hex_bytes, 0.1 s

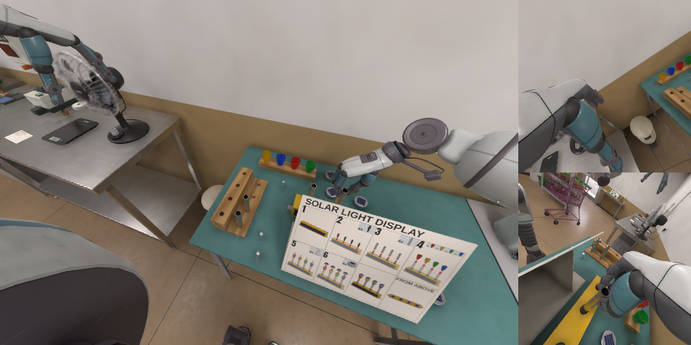R 292 485 345, -3 100 -3, -99 -3 16, 7, tips 21 42 153, 34 76 155, 9 63 153. L -462 192 475, 0 100 0, -35 0 -94, 119, tips 21 14 152, 30 -130 154, 6 -130 154. Base. Camera 690, 0 75 66, 100 0 0

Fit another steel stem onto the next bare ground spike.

7FD7FF86D800800800FFF800800800800800800800800800800800800800800800000800800800800800800800800800800800800
